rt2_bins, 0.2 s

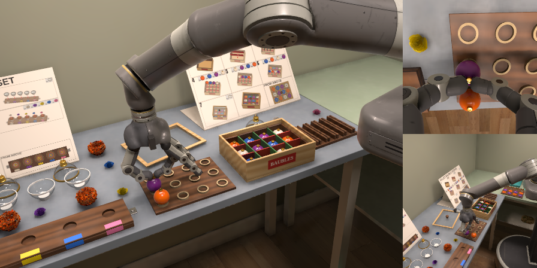R 553 418 856, 0 -1 -100, -32 -95 1, 2, tips 0 -15 158, 30 113 166, 0 11 160, -30 113 167. Base. Camera -213 811 1455, 70 -51 -49, -62 -78 -7

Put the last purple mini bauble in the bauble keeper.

0 128 128 131 128 128 128 255 128 128 128 128 125 129 128 128 128 128 128 128 128 128 128
